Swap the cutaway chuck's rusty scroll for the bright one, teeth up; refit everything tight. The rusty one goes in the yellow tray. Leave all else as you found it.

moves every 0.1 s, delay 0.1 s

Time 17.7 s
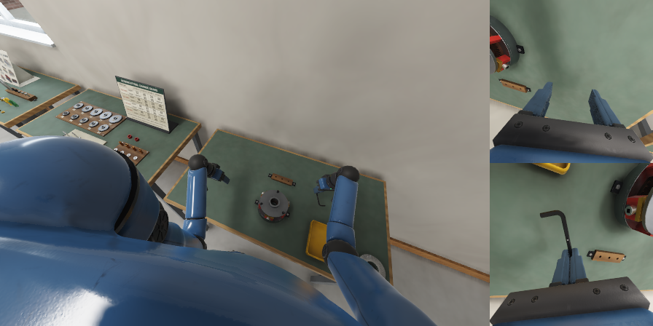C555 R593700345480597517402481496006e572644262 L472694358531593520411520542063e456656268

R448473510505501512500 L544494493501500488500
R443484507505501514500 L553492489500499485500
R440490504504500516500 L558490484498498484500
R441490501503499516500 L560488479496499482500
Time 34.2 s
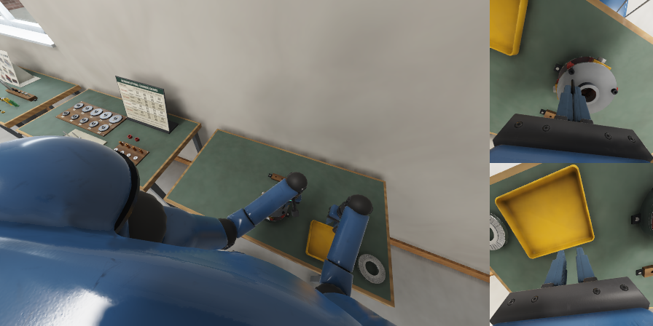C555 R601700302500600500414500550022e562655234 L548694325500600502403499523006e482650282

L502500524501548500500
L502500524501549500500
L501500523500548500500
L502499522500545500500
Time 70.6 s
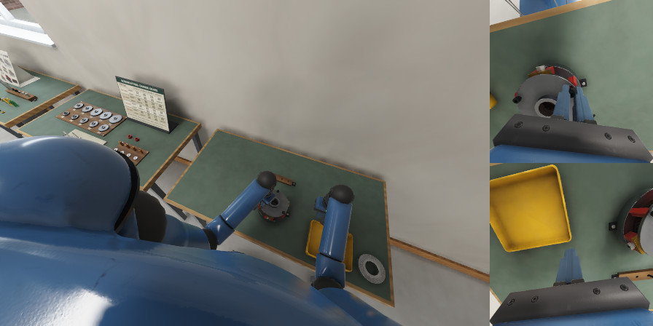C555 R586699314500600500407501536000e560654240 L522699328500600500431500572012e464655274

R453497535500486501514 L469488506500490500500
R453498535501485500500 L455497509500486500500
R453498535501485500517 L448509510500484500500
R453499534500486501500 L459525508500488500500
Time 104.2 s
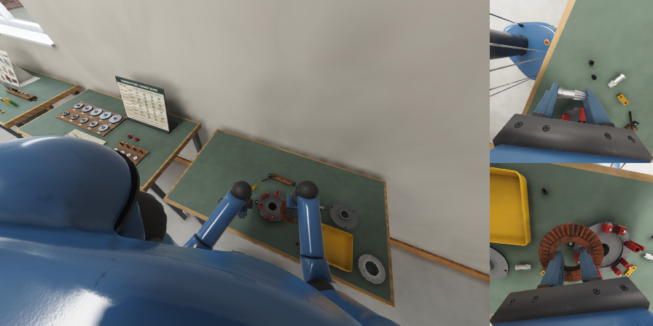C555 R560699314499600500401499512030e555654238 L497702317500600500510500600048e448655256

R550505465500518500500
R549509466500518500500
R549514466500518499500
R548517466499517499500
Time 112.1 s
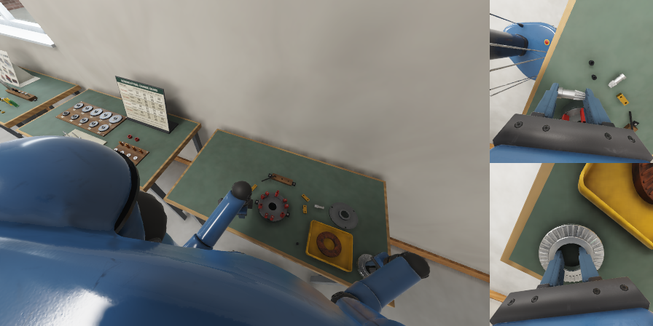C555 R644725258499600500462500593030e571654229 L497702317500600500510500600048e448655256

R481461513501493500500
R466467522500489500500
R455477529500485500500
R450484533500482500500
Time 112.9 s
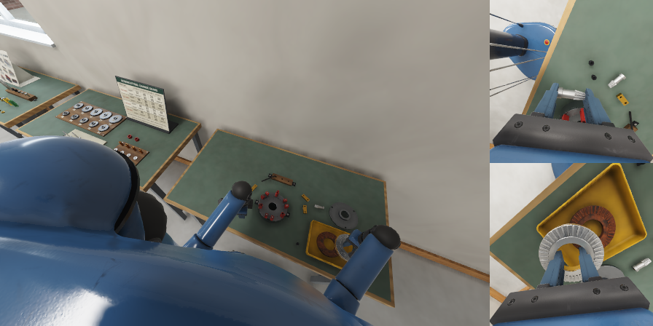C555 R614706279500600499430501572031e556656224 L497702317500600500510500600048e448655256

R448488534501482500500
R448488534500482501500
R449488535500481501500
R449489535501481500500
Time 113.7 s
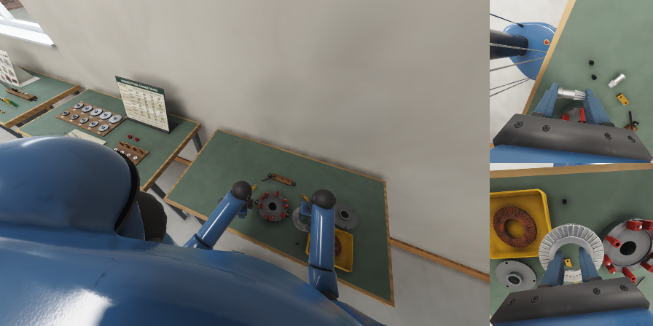C555 R568699309500600500403500523031e556655232 L497702317500600500510500600048e448655256

R448496535501481500500
R451497533500482501500
R456498530500485501500
R471504520501490500500
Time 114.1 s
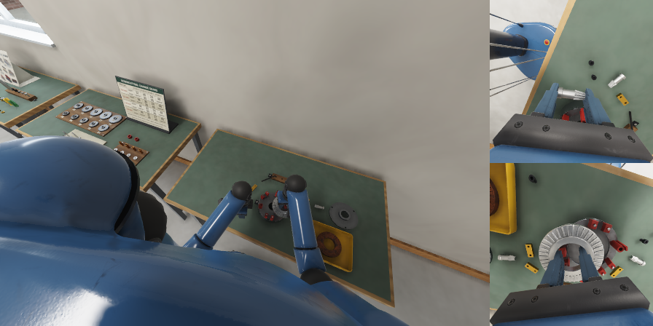C555 R546699324500600499400500495031e552653245 L497702317500600500510500600048e448655256

R486508509501495500500
R496505502
R500499501
hold
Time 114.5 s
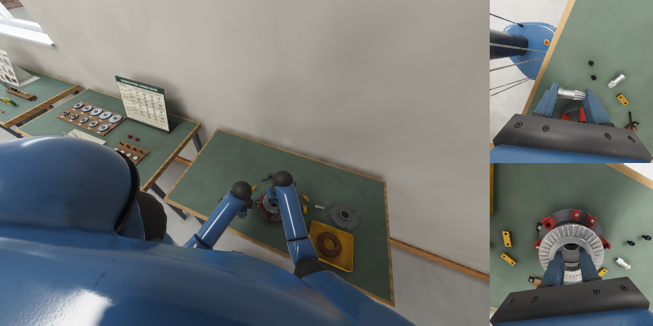C555 R538703329501600500401500485031e550651250 L498702317500600500510500600048e448655256

R500497500
hold
R499498500
R499502500
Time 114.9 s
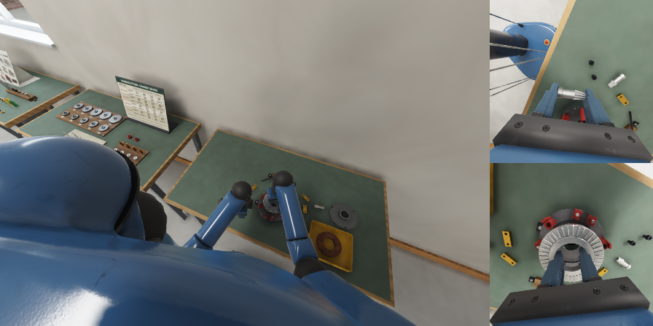C555 R538703330500600500401500485031e550651251 L497702317500600500510500600048e448655256

R500506499
R500507499
R500507499
R500511500
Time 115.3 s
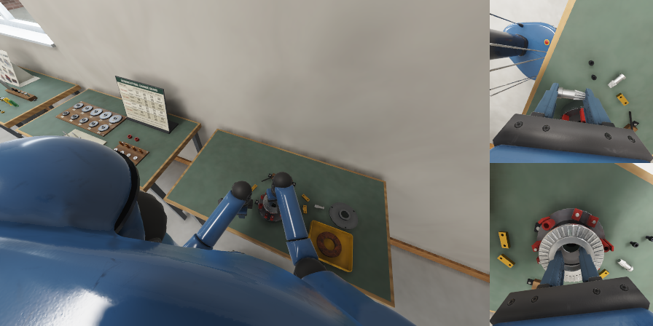C555 R538706330500600500401500485031e550651251 L497702317500600500510500600048e448655256

R500516499
R499517500
R499515500
R500510500
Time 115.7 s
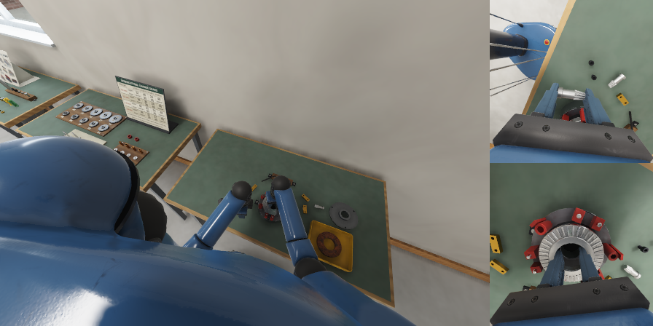C555 R538714330500600500401500485031e550651251 L497702317500600500510500600048e448655256

R500505499
hold
hold
hold
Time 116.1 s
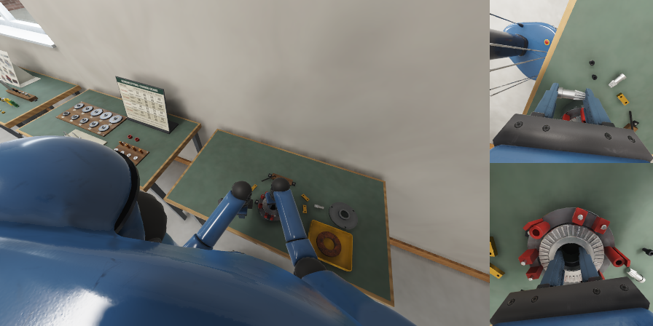C555 R538717331500600501401500485030e550651252 L497702318500600500510500600048e448655257

hold
R500500500500500501490
R500500500500500501490
R500500500500500501490
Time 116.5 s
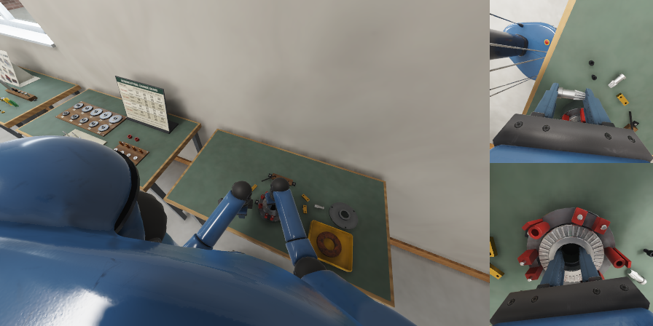C555 R538717330501600500401501485031e550651252 L497702318500600500510500600048e448655256

hold
R499500500500500501492
hold
hold
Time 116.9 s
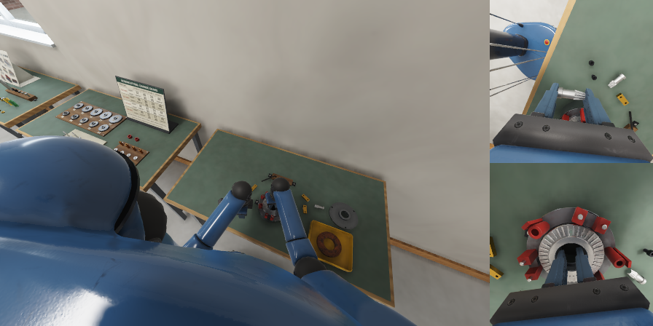C555 R538717330500600500401500485021e550651251 L497702317500600500510500600048e448655256

hold
hold
R500495500
R500488500
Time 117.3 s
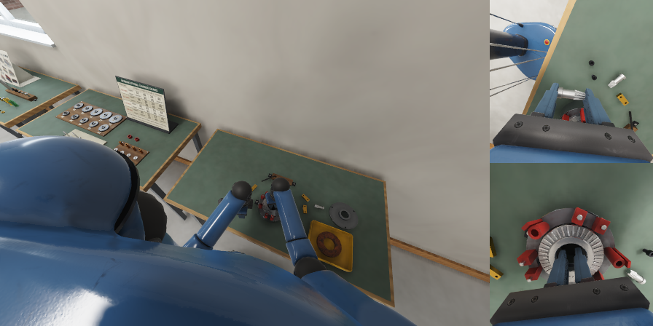C555 R538717330500600500401500485016e550651251 L498702318500600500510500600048e448655256

R500480500 L503498500500501500500
R500472500 L508495499500502500500
R507471500500502500500 L521495499500506500500
R516475500500504500500 L536498498500510500500
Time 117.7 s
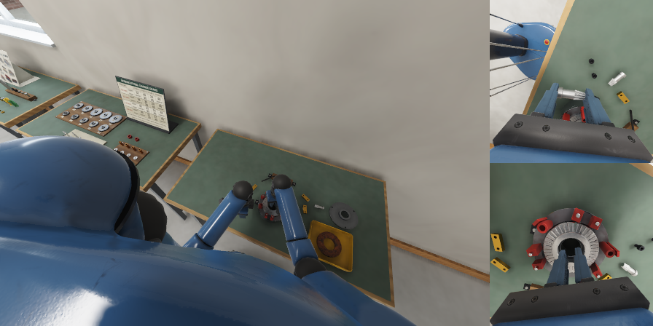C555 R538709330500600500401500485016e550651251 L499701317500600500511500599048e449655257

R531485501500506500500 L547500497500512500500
R546494503500509500500 L553500497500513499500
R554500503500511500500 L551502497500513499500
R557502503500511500510 L545505497500512500500
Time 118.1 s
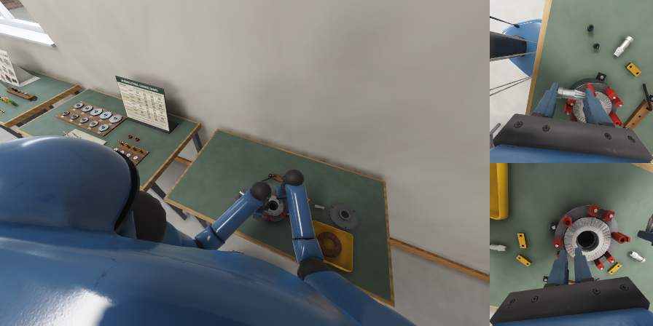C555 R551701331500600500400500495016e554651251 L519700316500600500528500596048e458656267

R557504503500511499500 L530509498500508499500
R555507503500511499525 L513511499500504499500
R554511503500512499500 L502509500
R553515503500511499540
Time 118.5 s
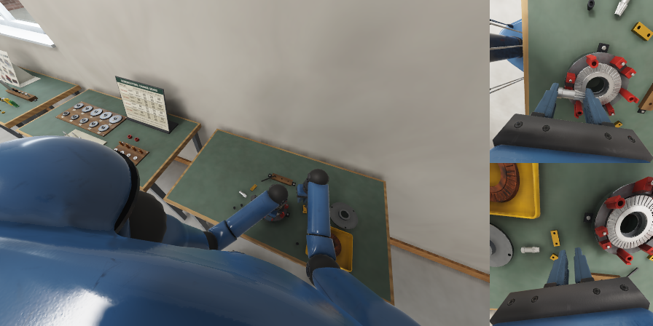C555 R576704332499600500401499512016e560650254 L532704315500600500541500591048e465655272

R550518504500510500500
R546519503500509500540
R534515502500507499535
R521509501500505499500
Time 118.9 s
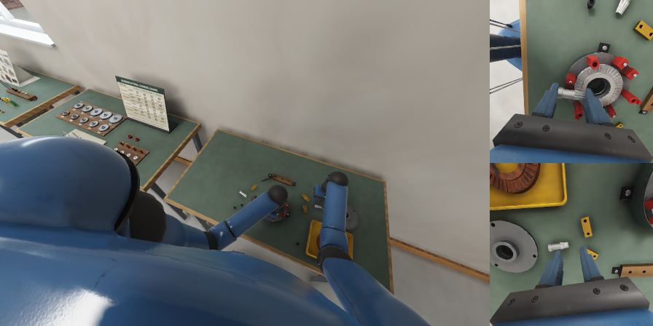C555 R599711333499600500404499528041e570646259 L532705315500600500541500591048e465655272

R510504501
hold
R500499500
hold
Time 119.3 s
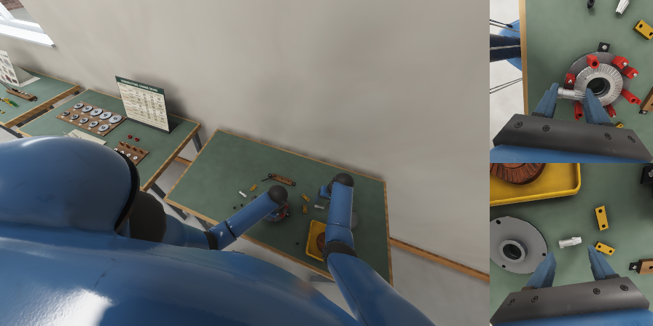C555 R605714334500600500405500532062e572645261 L532705315500600500541500591048e465655272

hold
hold
R499506497 L501504500
R497514495500499500500 L501508500
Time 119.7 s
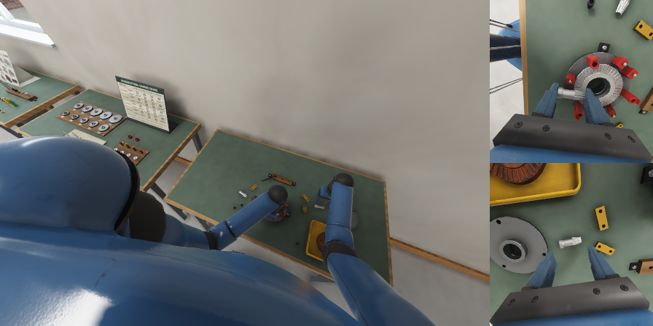C555 R605714334500600500405500532062e572645261 L532705315500600500541500591048e465655272

R497519494 L500509500
R498520495 L500508500
R499519497 L500509500
R500514499 L500511500
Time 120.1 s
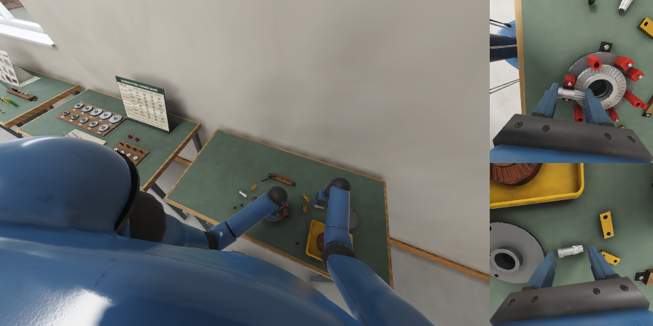C555 R604722331500600500405500531062e572645261 L532709316500600500541500591048e465655272

R500507500 L500509500
L500507499
hold
hold
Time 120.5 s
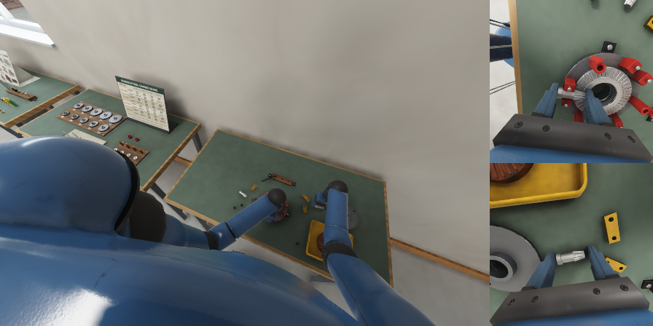C555 R604726331500600500405500531062e572645261 L532713315500600500541500591049e465655272

R500500499500499500460
R500500500500499500460
R500499500500500500460
R500499500
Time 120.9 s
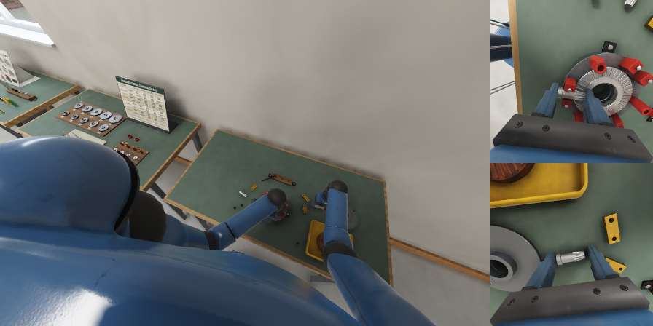C555 R604726331500600500405500530062e572645261 L532713315500600500541500591048e465655272

R500500500500500500460
R500500500500500500490
R500500500500500500490
R500500500500500500490
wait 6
R501501500
hold
hold
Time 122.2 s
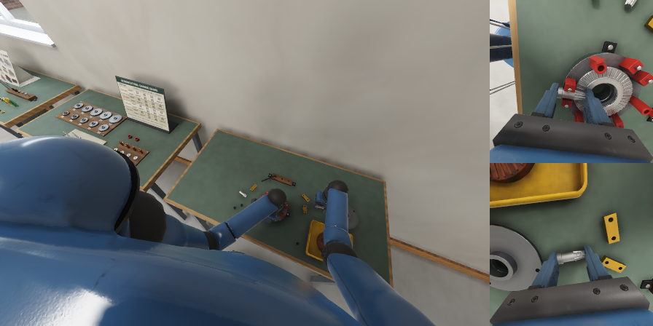C555 R604726331500600500405500531049e572645261 L532713315500600500541500591048e465655272

R501501500 L500501500500500500514
hold
hold
hold
hold
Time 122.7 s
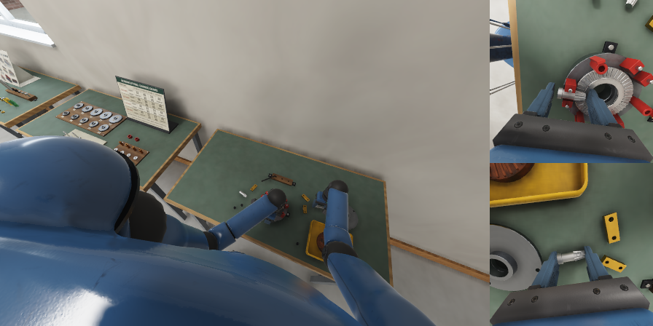C555 R604726331500600500405500531049e573645262 L532714315500600500541500591062e465655272

hold
R501500500 L500498500
R500494499 L500491500
R498485499 L500483501500499500500
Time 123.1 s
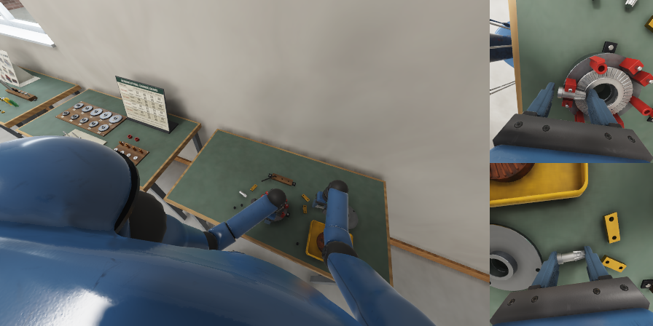C555 R604725331500600500405500531049e572645262 L532713315500600500541500591062e465655272

R492473500500498500500 L498476503500496500500
R483464500500496500500 L493473508500491500500
R469464500500493500500 L481481520500479500500
R456469500500490500500 L470492533500466500500
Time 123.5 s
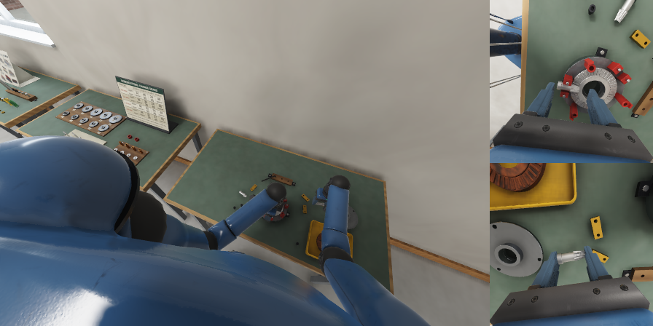C555 R599713331500600500404500526049e569647258 L530703319500600500530500595062e465655272

R449474500500488500500 L463498542499457500500
R446479500499487500500 L460499546500453500500
R444486500499486501500 L459501547500451501500
R444492500500486501500 L460504545500452501500
